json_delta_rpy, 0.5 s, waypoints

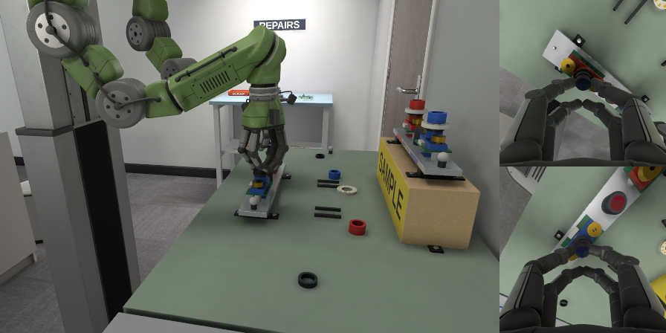R 453 -97 112, 2 -1 -100, 73 68 1, 15, tips 18 -16 145, 18 15 146, -18 5 142, -18 -5 142. L 425 73 112, -2 0 -100, 61 -79 -1, 18, tips 18 17 146, 18 -17 146, -18 -8 144, -18 7 144. Base. Camera 589 -827 366, -22 92 -33, 97 22 -2

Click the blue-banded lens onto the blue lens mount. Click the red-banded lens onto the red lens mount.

{"right": {"position": {"x": 0.5, "y": -0.1, "z": 4.9}, "rotation": {"roll": -0.4, "pitch": -0.2, "yaw": -0.2}, "grip": 0.02, "thumb": {"thumb_x": 0.0, "thumb_y": 10.0, "thumb_z": -3.4}, "index": {"index_x": 0.0, "index_y": -15.3, "index_z": -6.5}, "middle": {"middle_x": 0.0, "middle_y": -7.6, "middle_z": -3.8}, "ring": {"ring_x": 0.0, "ring_y": 7.7, "ring_z": -3.8}}, "left": {"position": {"x": -0.6, "y": -0.2, "z": 3.5}, "rotation": {"roll": -0.1, "pitch": 0.1, "yaw": 0.0}, "grip": 0.02, "thumb": {"thumb_x": 0.0, "thumb_y": -11.5, "thumb_z": -3.3}, "index": {"index_x": 0.0, "index_y": 17.3, "index_z": -5.3}, "middle": {"middle_x": 0.0, "middle_y": 7.2, "middle_z": -2.6}, "ring": {"ring_x": 0.0, "ring_y": -7.5, "ring_z": -2.7}}, "base": {"forward": -0.2, "left": 0.0, "turn_left": 0.0}}
